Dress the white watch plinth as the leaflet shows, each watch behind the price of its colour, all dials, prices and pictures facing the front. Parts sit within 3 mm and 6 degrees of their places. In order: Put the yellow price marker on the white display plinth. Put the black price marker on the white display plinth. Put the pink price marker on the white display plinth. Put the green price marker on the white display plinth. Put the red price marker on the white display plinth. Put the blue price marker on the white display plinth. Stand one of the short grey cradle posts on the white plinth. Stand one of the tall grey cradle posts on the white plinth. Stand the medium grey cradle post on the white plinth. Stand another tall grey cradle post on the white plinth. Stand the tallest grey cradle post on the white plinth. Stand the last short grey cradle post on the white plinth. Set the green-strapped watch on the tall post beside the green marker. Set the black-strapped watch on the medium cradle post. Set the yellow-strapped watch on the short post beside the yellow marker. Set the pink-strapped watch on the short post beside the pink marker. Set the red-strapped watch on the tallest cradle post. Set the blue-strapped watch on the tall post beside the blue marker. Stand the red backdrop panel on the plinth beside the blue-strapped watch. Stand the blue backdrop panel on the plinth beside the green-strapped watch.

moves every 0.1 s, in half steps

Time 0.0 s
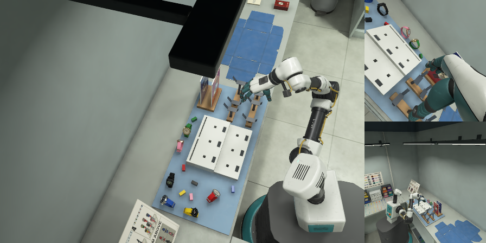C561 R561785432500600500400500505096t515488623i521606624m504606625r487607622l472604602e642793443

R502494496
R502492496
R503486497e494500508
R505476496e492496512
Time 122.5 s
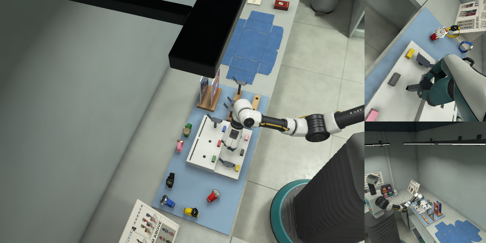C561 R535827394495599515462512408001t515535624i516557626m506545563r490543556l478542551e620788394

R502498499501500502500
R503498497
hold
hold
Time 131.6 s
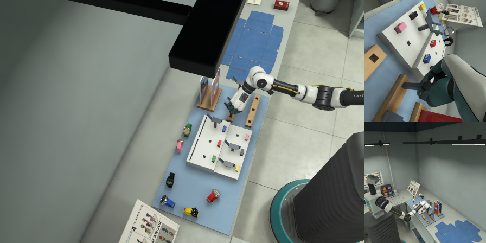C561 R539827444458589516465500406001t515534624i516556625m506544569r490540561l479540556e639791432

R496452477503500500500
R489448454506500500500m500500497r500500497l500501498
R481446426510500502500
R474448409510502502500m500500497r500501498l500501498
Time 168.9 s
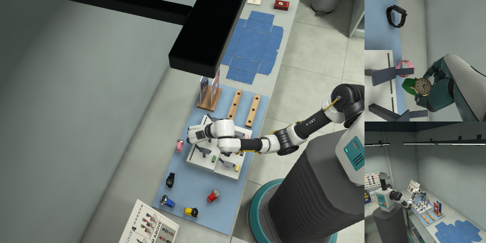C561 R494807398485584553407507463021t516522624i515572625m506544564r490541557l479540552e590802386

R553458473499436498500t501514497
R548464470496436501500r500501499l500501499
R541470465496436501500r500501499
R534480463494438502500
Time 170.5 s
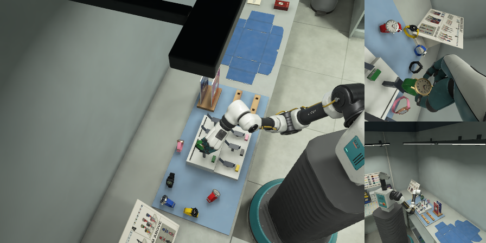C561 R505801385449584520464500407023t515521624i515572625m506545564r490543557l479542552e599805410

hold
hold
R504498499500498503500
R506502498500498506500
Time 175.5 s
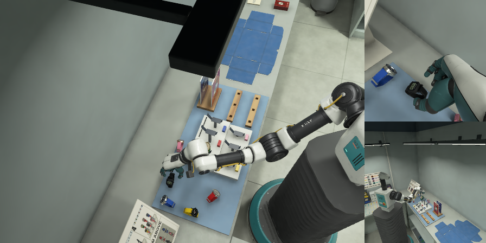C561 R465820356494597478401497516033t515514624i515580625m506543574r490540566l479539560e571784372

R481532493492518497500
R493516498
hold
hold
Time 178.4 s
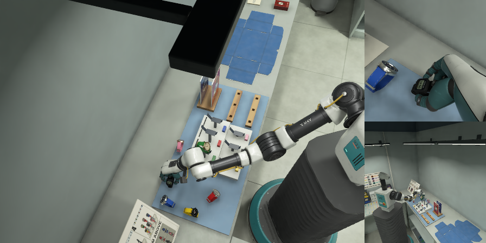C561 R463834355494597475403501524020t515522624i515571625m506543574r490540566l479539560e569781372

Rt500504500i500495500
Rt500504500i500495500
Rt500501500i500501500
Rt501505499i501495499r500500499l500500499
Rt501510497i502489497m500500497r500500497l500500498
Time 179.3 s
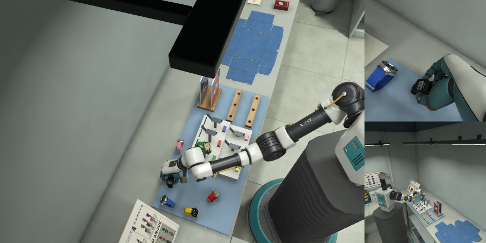C561 R463833355494597475403500524015t515525624i516568625m506543570r490540562l480539557e569782372

R531462502500486500500m500500497r500500497l500500498
R552456505501478502500m500500497r500500497l500500498
R572454510504468502500
R589454511504460502500m500500497r500501497l500501498
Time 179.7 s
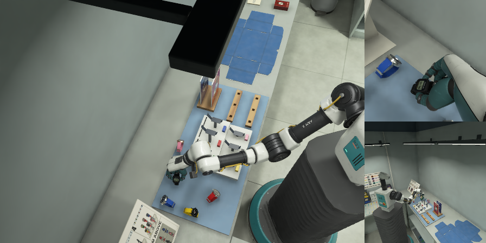C561 R472825357497597476400499509015t515525624i516568625m506543566r491540559l479539554e577791374

R598450513504456502500
R602452515506452500500
R604452516506450500500m500501498r499501499l500501499
R604454519506450500500
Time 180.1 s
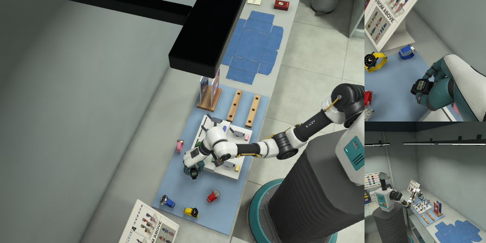C561 R493816360502598479403497477015t515525624i516568625m506544564r490541557l479540552e588800381

R606456525507450502500
R604462532506450500500m500501500r500501499l500501499
R602468542504448499500
R594476554503446497500
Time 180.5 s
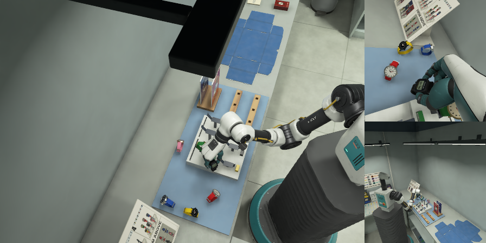C561 R514809367507599485417497444016t515525624i516568625m506545563r490542556l478542551e596805397

R585486564502446496500
R575494572502446493500
R570500575501448492500
R565506579498450491500
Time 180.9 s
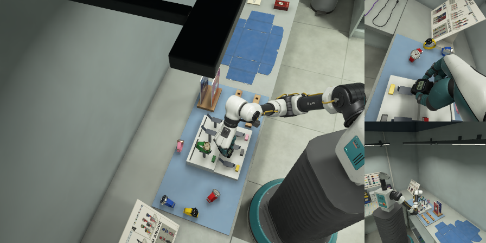C561 R529807380513599491440500420016t515525624i516568625m506545563r490542556l478542551e601796433

R555512574496458493500
R539516554498470494500
R522518531497482497500
R506510510
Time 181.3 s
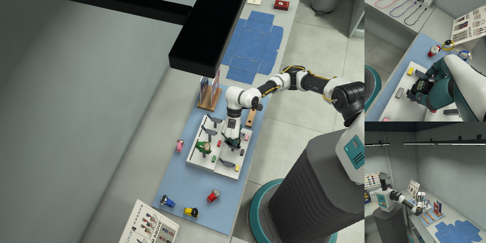C561 R540811394519598493465501407016t515525624i516568625m506545563r490542556l478542551e606779455

R500502503
R499498498
hold
hold
hold
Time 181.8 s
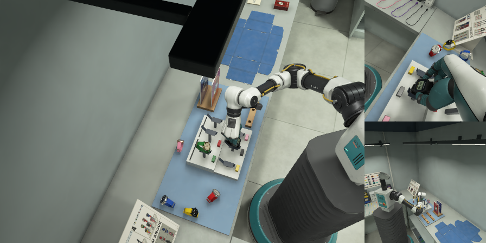C561 R540812395519598493465500406016t515525624i516568625m506545563r490542556l478542551e607778456

R500498497
R499498496
hold
hold
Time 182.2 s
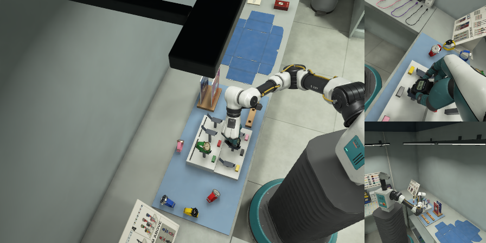C561 R539812394519598493465500406016t515525624i516568625m506545563r490542556l478542551e607779455

R499498498
R499500498500500497500
R500504497
R500506497502502496500
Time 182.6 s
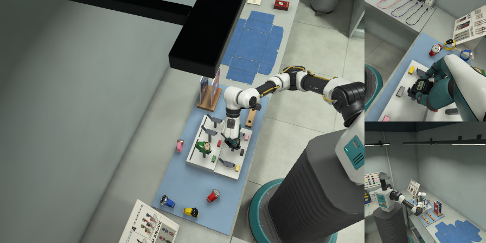C561 R539813394521598493465501406016t515525624i516568625m506545563r490542556l478542551e606780454

R499506498502502496500
R499506498500502497500
R499508498
R502508499
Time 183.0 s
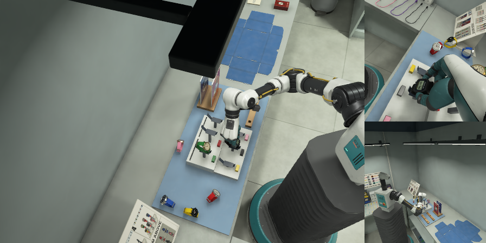C561 R539815395523597493464502407016t515525624i516568625m506545563r490542556l478542551e606782452

R500506497
R500502497
hold
hold
R502498499
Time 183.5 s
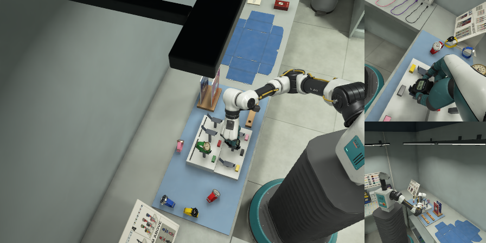C561 R539816395522597493464502407016t515525624i516568625m506545563r490542556l478542551e606783452

R502496499
hold
R500498497
R500500497
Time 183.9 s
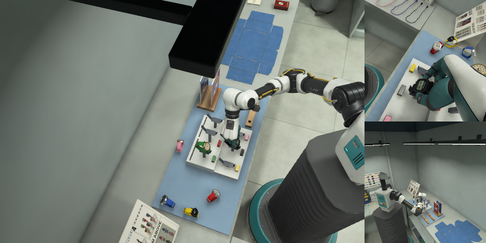C561 R539815395522597493464502407016t515525624i516568625m506545563r490542556l478542551e607783452

R500502497
hold
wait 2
Rt501507499i501493499
R500502497t499500500i500499500
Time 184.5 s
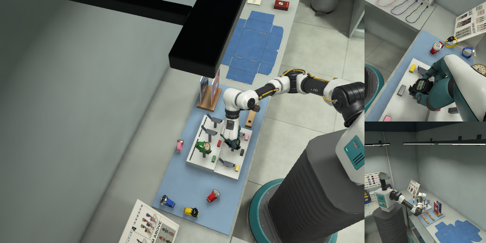C561 R539816395522597493464502407017t516525624i516568625m506545563r490542556l478542551e607783452

Rt500498500i500502500
Rt500496500i500504500
Rt500493500i500508500m500499503r500499502l500499501
Rt500493500i500508500m500499506r500497503l500500503
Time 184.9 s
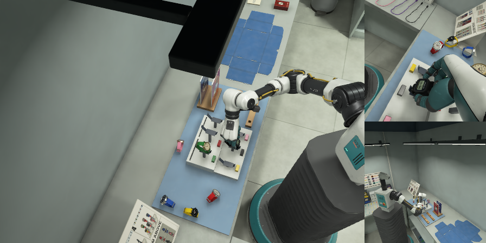C561 R539816395522597493464502407025t516520624i516574625m506544565r490541557l478541552e607783452

Ri500505500m500498507r500499506l500499503
Rm500499507r500499504l501498506
Rm500500505r500500503
Rr500500502l500500503
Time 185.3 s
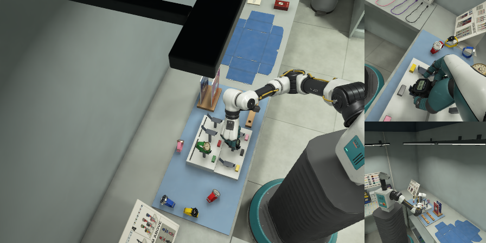C561 R539816394522597493464502407029t515516624i516577625m506543573r490540562l479539557e607783452

Ri499500500m500501502r500500502l500500502
Rm500500501r500500502
Rr500500502
Rr500500502
hold
R502490499t499498500i500503500
R502476499
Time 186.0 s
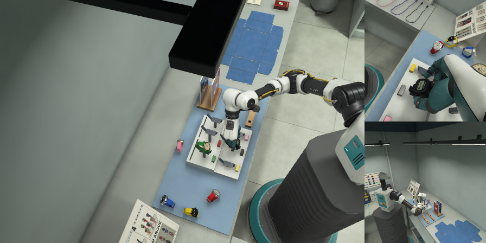C561 R539816395522597493464502407030t515516624i515578625m506544574r490540566l479540559e607783452

R505466490
R509462477503502500500t500499500
R505468456
R488478437503500503500
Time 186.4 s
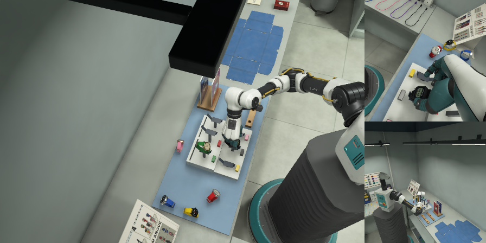C561 R540809391522597494463503407033t515514624i515580625m506543574r490540566l479540559e604783450

R468488422500498506500
R453498414498498507500
R444508414497498508500
R438512413497498508500
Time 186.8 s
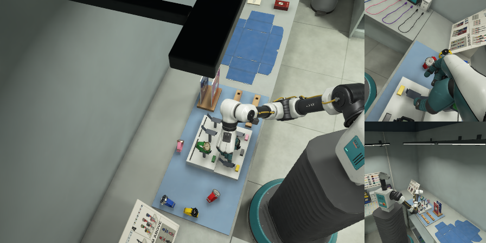C561 R531809374518598493464500407033t515514624i515580625m506543574r490540566l479540559e595800420

R438514416498498507500
R438516416499496508500
R438516416501496510500
R437518414503496510500
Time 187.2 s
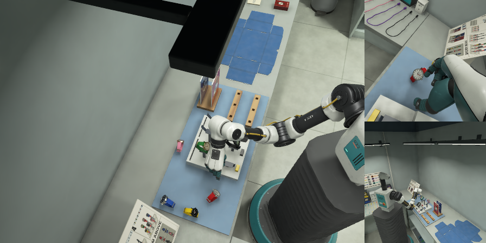C561 R518813356514599492466497406033t515514624i515580625m506543574r490540566l479540559e587801392

R435518416503498510500
R435518416503498510500
R437518417505498512500
R440520417505496512500
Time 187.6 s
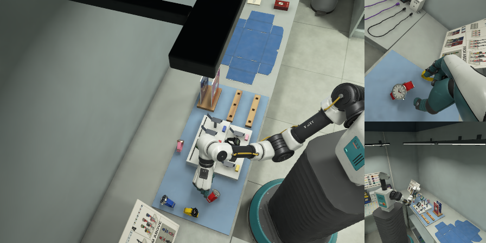C561 R504817339508600495469497405033t515514624i515580625m506543574r490540566l479540559e579793374

R441522419505496512500
R443524422508498512500
R452524435506500510500
R468522456504500507500
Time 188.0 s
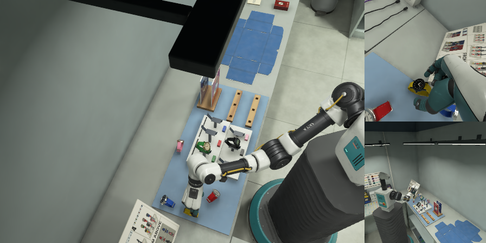C561 R493822324503600499471500404033t515514624i515580625m506543574r490540566l479540559e572780363

R482518479502500506500
hold
hold
R501498502
